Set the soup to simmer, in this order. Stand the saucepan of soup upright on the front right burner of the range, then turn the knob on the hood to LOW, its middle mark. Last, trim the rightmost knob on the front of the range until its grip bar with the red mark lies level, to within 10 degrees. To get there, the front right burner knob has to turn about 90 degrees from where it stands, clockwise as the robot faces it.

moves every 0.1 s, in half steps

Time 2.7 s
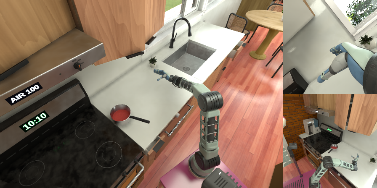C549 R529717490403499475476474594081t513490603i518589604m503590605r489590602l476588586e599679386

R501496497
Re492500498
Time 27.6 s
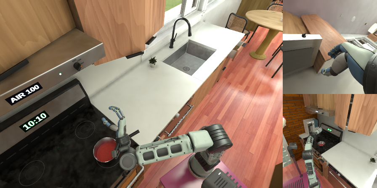C549 R461640341421471554559439553047t512509604i518569605m504569605r489570603l477571591e585671324

R523602487480502502500e507500487
R524602486482502501500
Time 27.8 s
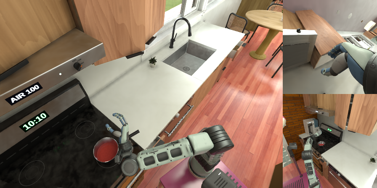C549 R463655339422475557560445558047t512509604i518569605m504569605r489570603l477571591e585671323

R527600487483502503500
R528602484481502504500
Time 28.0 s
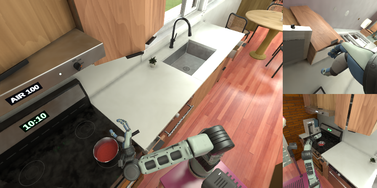C549 R466663338422477558560448560047t512509604i518569605m504569605r489570603l477571591e586671323

R528602484480502502500
R527600483482502501500
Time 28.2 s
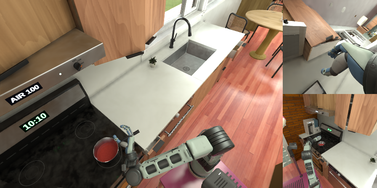C549 R468675337422480560561453564047t512509604i518569605m504569605r489570603l477571591e585671322

R528598484483502503500
R530600483483502503500
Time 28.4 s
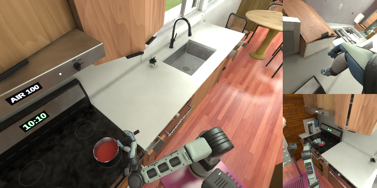C549 R472689335423484562562459567047t512509604i518569605m504569605r489570603l477571591e584672321

R530600483483502503500
R530600481480502502500
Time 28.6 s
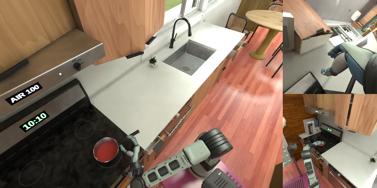C549 R475700333423487563563464569047t512509604i518569605m504569605r489570603l477571591e583672319

R531598482480502502500e487508477
R531600482483500503500
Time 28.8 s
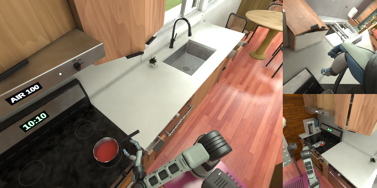C549 R479711331424491564563469571047t512509604i518569605m504569605r489570603l477571591e582673317

R530600481483500503500
R533600482483502503500
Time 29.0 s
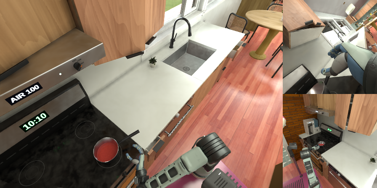C549 R482723329424494564564475573047t512509604i518569605m504569605r489570603l477571591e580674314

R533600482482502501500
R530598481482502501500
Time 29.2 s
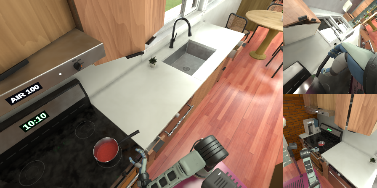C549 R485734327424498565564480574047t512509604i518569605m504569605r489570603l477571591e577676312

R532598480481502504500
R533600482481502504500
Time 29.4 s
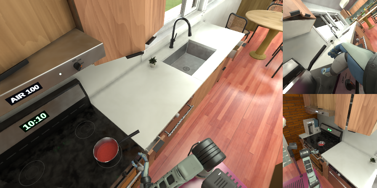C549 R489745325424501566565486575047t512509604i518569605m504569605r489570603l477571591e574678309

R533600482482502501500e475520464
R533598482482500501500
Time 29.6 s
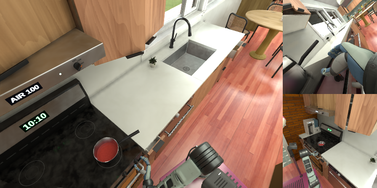C549 R492756323425505566565491575047t512509604i518569605m504569605r489570603l477571591e571680305

R530590483483500503500
R526580485485502502500
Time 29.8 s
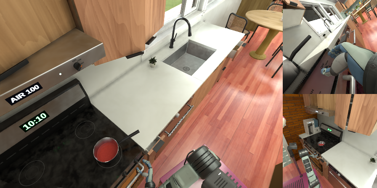C549 R494764322424507565565495576047t512509604i518569605m504569605r489570603l477571591e568682302

R521560488489502501500
R514538492494500501500
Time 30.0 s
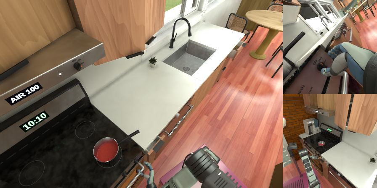C549 R497772320425509565566499576047t512509604i518569605m504569605r489570603l477571591e565684299

R507518496
hold
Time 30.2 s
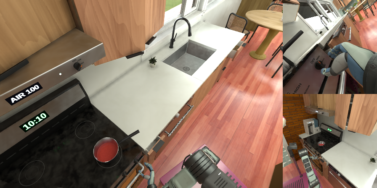C549 R497774320425510565565499576047t512509604i518569605m504569605r489570603l477571591e564685298

hold
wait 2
R500498500
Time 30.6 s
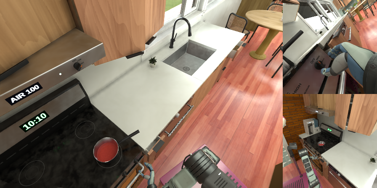C549 R497774320425510565565499576047t512509604i518569605m504569605r489570603l477571591e564685298

R498500501
hold
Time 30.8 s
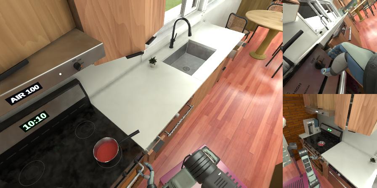C549 R497774320425510565565499576047t512509604i518569605m504569605r489570603l477571591e564685298

hold
hold
R493500508t500506500i500495500m500495500r500495500l500494500
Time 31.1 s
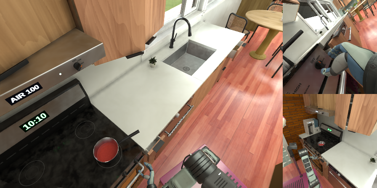C549 R497774320425510565565499576047t512509604i518569605m504569605r489570603l477571591e564685298

R485502518497502499500
R478504526t500506500i500495500m500495500r500495499l500494500
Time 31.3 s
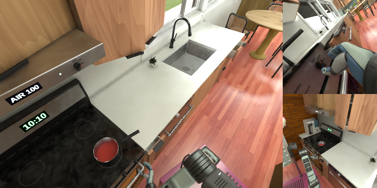C549 R495774322425511565566500575040t513513604i518565605m504566605r489566603l477566591e563686299

R473504529t500504500i500495500m500495500r500494499l500494500
R474502528t500503500i500495500m500495500r500495500l500494500
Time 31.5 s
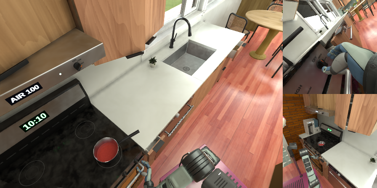C549 R492775325425511566566500575035t513516604i518563605m504563605r489563602l477563591e561686300

R479500521t500503500i500495500m500495500r500495500l500494500
R491498512t500503500i500495500m500495500r500495500l500495500
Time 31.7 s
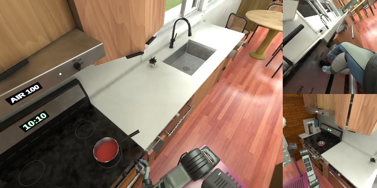C549 R489775328425511566566500575030t513517604i518559605m504560605r489560602l477559591e560687301

R499498503t500504500i500495500m500495500r500495500l500495500
R502498499t500504500i500495500m500495500r500495500l500495500
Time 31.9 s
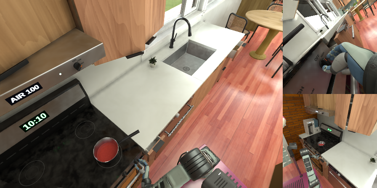C549 R489775328425511566566500575026t513519604i518557605m504558605r489558602l477557591e560687301

Rt500504500i500495500m500495500r500495500l500495500
Rt500504500i500495500m500495500r500495500l500496500
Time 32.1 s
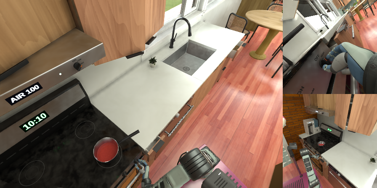C549 R489775328425511566566500575021t513521604i518554605m504555605r489555602l477554591e560687301

Rt500504500i500495500m500495500r500495500l500496500
R500498500t500504500i500495500m500495500r500495500l500495500
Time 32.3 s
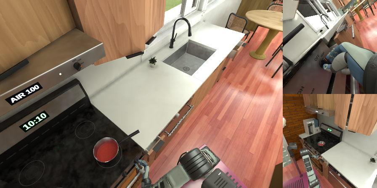C549 R489775328425511566566500575015t513523604i518551605m504551605r489552602l477551591e560687301

Rt500504500i500495500m500495500r500495500
R498498501t500504500i500499500m500499500r500495500l500495500
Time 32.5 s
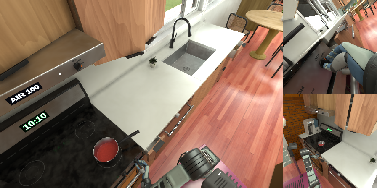C549 R489775328425511566566500575010t513526604i518549606m504549606r489548602l476548591e560687301

R498498501t500505500r500495500
Rt500507498i499494498m500497499r500495500l501497500
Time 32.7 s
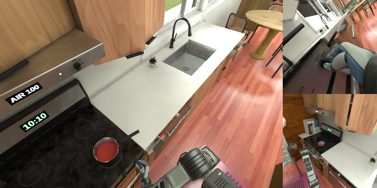C549 R489775328425511566566500575009t513527605i518549606m504549606r489546602l476546592e560687301

Rt501513495i499489496m500494497
R499498503t502519492i499486495m500492497
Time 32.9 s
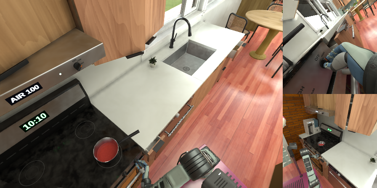C549 R489775328425511566566500575007t513528604i517548606m503548605r489542602l477544592e560687301

Rm500493497
R500498500499500503500t502520492l500499500
R500498500493500508500
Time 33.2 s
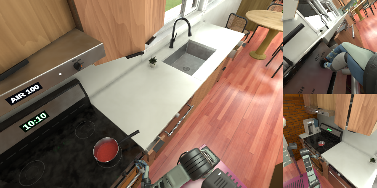C549 R489775328425511566566500575007t513528604i518547606m503548605r489542602l477544592e560687301

R498500501487500514500
R500500500481500520500
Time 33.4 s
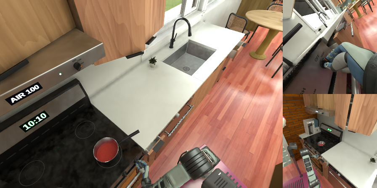C549 R489775328425510565566507575007t512528604i518547606m503548605r489542602l477543592e560686302

R500500500479500523500
R498500501478502526500t504519493m501491497r500499500
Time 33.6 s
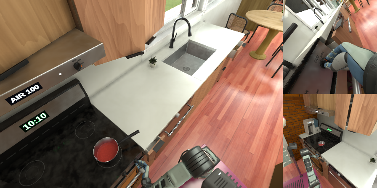C549 R489775328424508565565518574007t511528604i518547606m503549606r489542602l477543592e562685303

R497500499476502527500
R499502498476502527500
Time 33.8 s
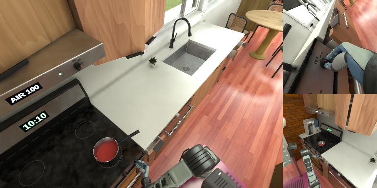C549 R489775328424506565563531571007t510528604i518546605m504550606r489542603l477543592e563683305

R497502499476502527500t506519493m500489495
R497500499476502527500
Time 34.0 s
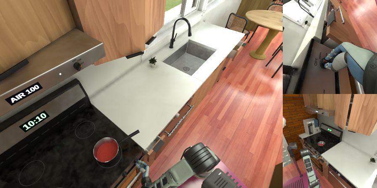C549 R489775328424504565560543567007t510528604i518545605m504550606r489542603l477543592e565682306

R497500499476502527500
R497500499476502527500t508520493i499490496
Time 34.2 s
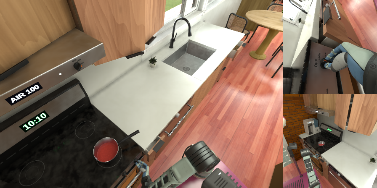C549 R489775328425503566556554563007t510528604i518546605m504550606r489541603l477543592e566681308

R496500497476502527500
R496500497476502527500
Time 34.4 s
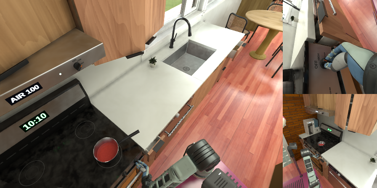C549 R489776328425501566551564557007t511528604i518546606m504550606r489541602l477543592e568680309

R497500499475502525500
R497498499475504525500
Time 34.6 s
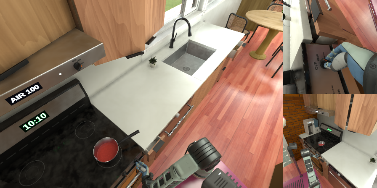C549 R489776328425500567545574551007t512528604i518547606m504549606r489541602l477543592e570679311

R497498499475504525500e521490509
R497498499475504525500
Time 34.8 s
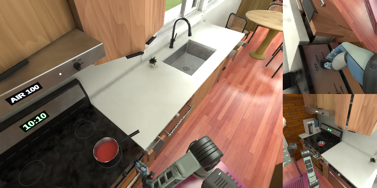C549 R489776328427499568539582543007t512528604i518547606m504549605r489541602l477543592e572677312

R499498498475504525500
R499498498475504525500
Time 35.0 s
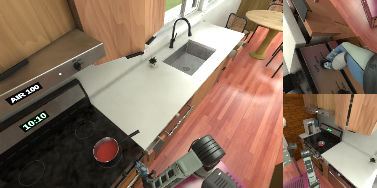C549 R489776328428499569532588535007t512528604i518547606m504549606r489541602l477543592e575676313

R497498499475504525500
R497498499475504525500
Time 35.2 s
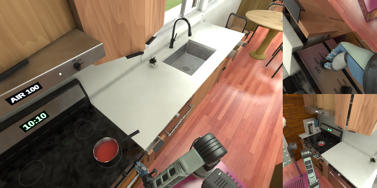C549 R489776328429498570524594526007t511528604i518546606m504550606r489541602l477543592e577675315

R497498499473506526500
R497498499472506525500
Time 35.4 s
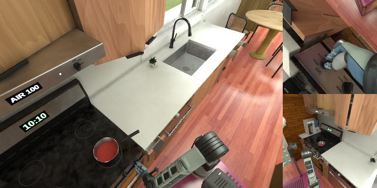C549 R489776328431499572515597517007t512528604i518546606m504550606r489541602l477543592e579674316

R497498499474504524500
R497498499474504524500
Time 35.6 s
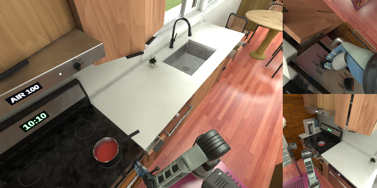C549 R488776328432500573507599507007t512528604i518546606m504549605r489541602l477543592e581673318

R497498499474506524500
R498498501478506519500
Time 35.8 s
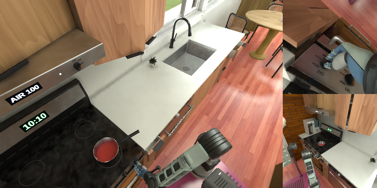C549 R488776328433501574499600498007t512528604i518546606m504549605r489541602l477543592e583673319

R498498501483504514500t507520492m500491497
R500498500490502510500
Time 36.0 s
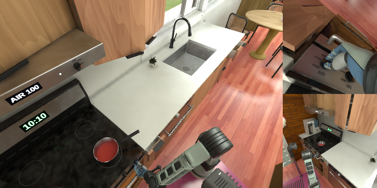C549 R488776328434502575495600493007t512528604i517546606m504549605r489541602l477543592e584672320

hold
R498498501
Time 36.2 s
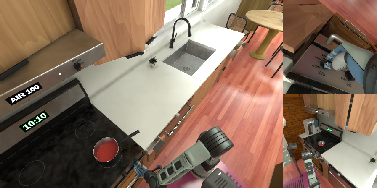C549 R488776328434502575492599490007t512528604i517546606m504549606r489541602l477543592e584672321

hold
hold
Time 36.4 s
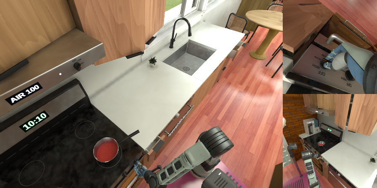C549 R488776328434502575492599490007t513528604i517546606m504549605r489541602l477543592e584672321

hold
R502498499t505518493i499490496m500493497
R503498498t502509498i500495499m500497499
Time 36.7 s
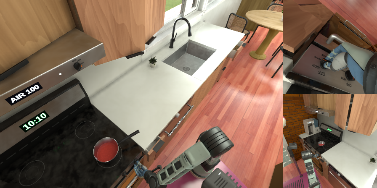C549 R488776328434502575492599490007t513528604i517547606m504549605r489541602l477543592e584672321

R506498494t500499500i500501500m500501500
R511498491t500498500i500501500m500502500r500502500l500502500
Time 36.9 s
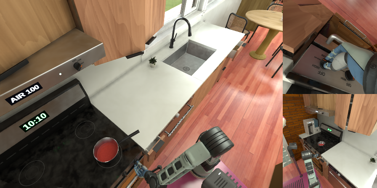C549 R489776327434502575491599490010t512526605i518548606m504550606r489541602l477543592e584672321

R517498486t501497500i500503500m500502500r500504500l500504500
R522496481t501497500i500504500m500503500r500505500l499505500
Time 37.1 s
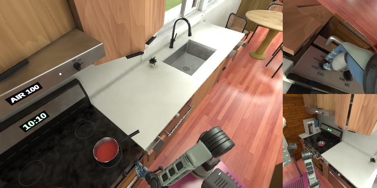C549 R491776326434502575491599490012t513525605i517549606m504551606r489543602l477545591e585672321

R529492475t500492500i500511500m500508500r500512500l499513500
R539490467t500485500i500518499m500515500r500521500l500519501
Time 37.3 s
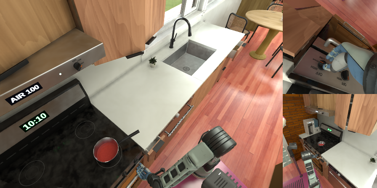C549 R494775323434502575491599490022t513521605i517555606m504556606r489550602l476552592e587671321

R543490462t500488499m500514499r501517500l500517501
R544490464l500512500
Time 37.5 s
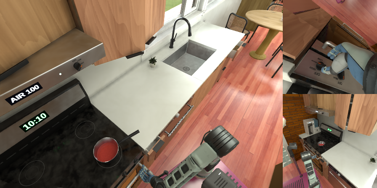C549 R498774319434502575491599490039t513513605i518565606m504564606r489561603l476563593e590671321

R535492472t500498500r500507500l501507499
R523494480
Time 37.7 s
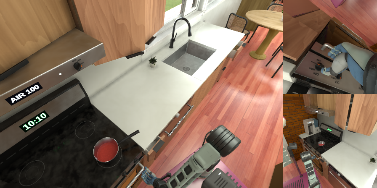C549 R502773316434502575491599490044t513511604i518568605m504568605r490565602l476568592e592670321

R512496489
hold
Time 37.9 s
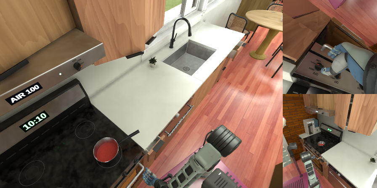C549 R503773315434502575491599490044t513511605i518568605m504568605r489568603l477570592e592670321

hold
hold
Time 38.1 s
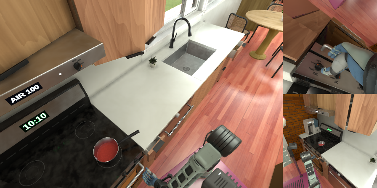C549 R503773315434502575491599490044t513511605i518568605m504568605r489568603l477570592e592670321

hold
hold
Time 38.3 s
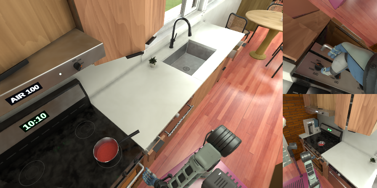C549 R503773315434502575491599490044t513511605i518568605m504568605r489568603l477570592e592670321

hold
hold
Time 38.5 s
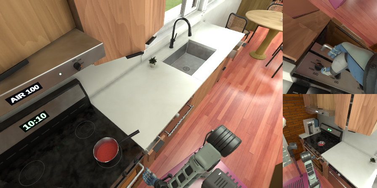C549 R503773315434502575491599490044t513511605i518568605m504568605r489568603l477570592e592670321

done
